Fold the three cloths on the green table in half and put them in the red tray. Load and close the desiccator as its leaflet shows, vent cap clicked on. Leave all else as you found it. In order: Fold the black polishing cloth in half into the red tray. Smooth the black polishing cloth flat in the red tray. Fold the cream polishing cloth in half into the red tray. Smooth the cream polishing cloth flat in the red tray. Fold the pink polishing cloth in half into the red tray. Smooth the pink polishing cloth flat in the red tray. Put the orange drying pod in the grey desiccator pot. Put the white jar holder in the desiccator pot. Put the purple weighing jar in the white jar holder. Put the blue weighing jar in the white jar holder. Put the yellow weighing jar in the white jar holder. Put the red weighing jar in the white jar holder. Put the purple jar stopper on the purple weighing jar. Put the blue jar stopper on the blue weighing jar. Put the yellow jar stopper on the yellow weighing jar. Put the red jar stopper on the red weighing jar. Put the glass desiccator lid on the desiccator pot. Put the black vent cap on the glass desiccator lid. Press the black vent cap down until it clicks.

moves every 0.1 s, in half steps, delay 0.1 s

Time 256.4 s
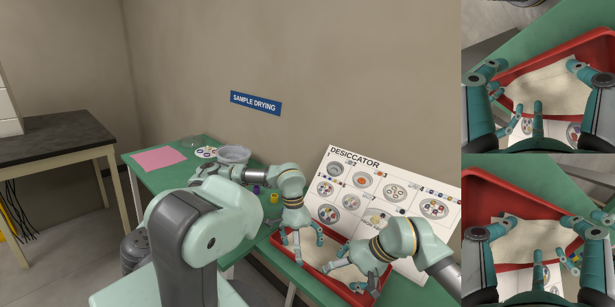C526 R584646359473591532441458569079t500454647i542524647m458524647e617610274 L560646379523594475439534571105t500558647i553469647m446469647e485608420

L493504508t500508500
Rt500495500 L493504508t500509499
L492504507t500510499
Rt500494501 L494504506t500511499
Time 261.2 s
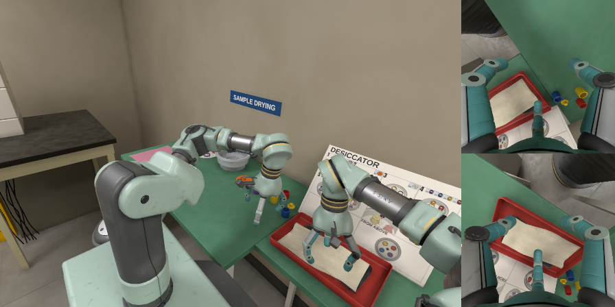C526 R565625357509599489435514575081t500451647i542524647m458524647e590572296 L527626402492599510435487575107t500562646i553469647m446469647e473576427

B489546500
B492533500
L505498493501500502500 B496517500
L505498493 B499507501
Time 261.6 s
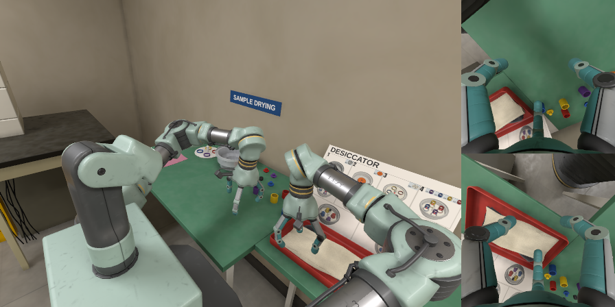C526 R551625368509599489435514575081t500451647i542524647m458524647e575573307 L512626412492599509435488575107t500562646i553469647m446469647e458576438

B500505500
B500511500
B500519500
B500527500
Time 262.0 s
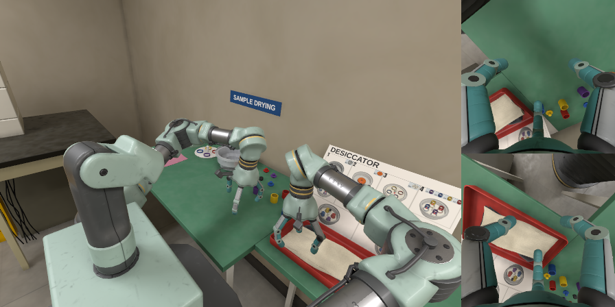C526 R551626368508599490435513575081t500451647i542524647m458524647e572573310 L512626413490599510435486575107t500562646i553469647m446469647e456576440

B500533500
B500539500
B500544500
B500548500
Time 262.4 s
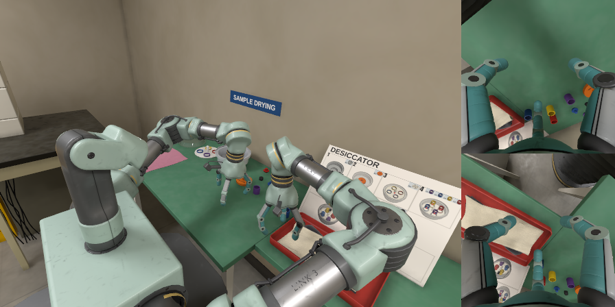C526 R541625380508599489435514575081t500451647i542524647m458524647e564573320 L502626425491599510435487575108t500562646i553469647m446469647e447576450

B500553500
B500558500
B500562500
B500566500
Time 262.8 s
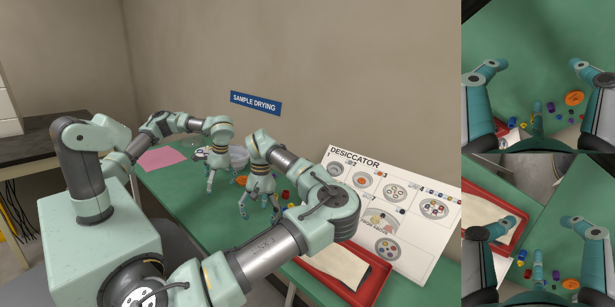C526 R527625397508599489435513575081t500451647i542524647m458524647e550573336 L488626441491599510435486575108t500562646i553469647m446469647e433576466

B500569500
B500572499
B500573500
B500575500
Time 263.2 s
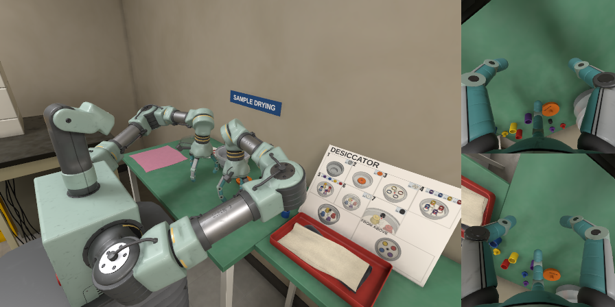C526 R508625418508599489435514575081t500451647i542524647m458524647e532573357 L469626463491599510435487575108t500562646i553469647m446469647e415576487

B500576500
B500576500
B500575500
B500575500
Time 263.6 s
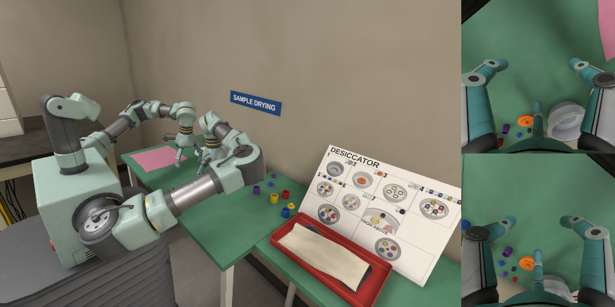C526 R488625442508599489435514575081t500451647i542524647m458524647e512573381 L449626487491599510435487575108t500562646i553469647m446469647e395576511

B500574500
B500571500
B500568500
B500566500
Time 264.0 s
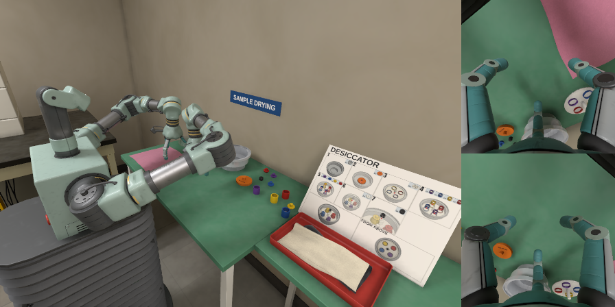C526 R468625465508599489435514575081t500451647i542524647m458524647e492573404 L429626510491599510435487575108t500562646i553469647m446469647e376576534

B500562500
B500558500
B500553500
B500549499
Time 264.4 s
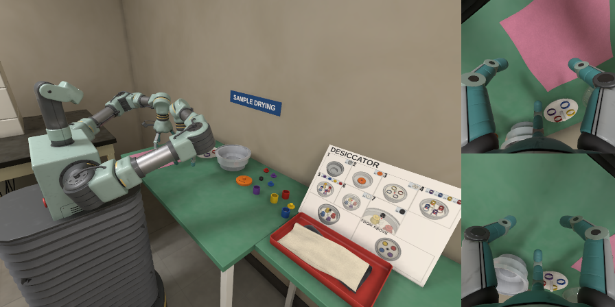C526 R452625484508599489435514575081t500451647i542524647m458524647e476573423 L413626529491599510435487575108t500562646i553469647m446469647e359576553

B501543499
B501538500
B500531501
B500525500
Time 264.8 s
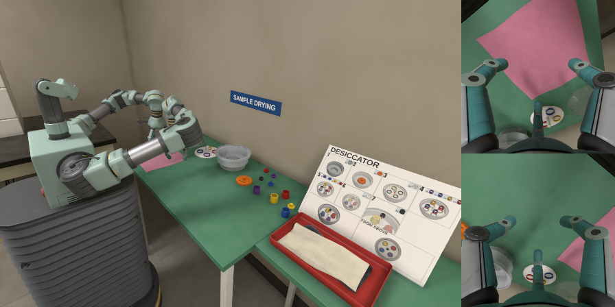C526 R441625497508599489435514575081t500451647i542524647m458524647e464573437 L402626542491599510435487575108t500562646i553469647m446469647e348576567

B500519500
B500513500
hold
hold
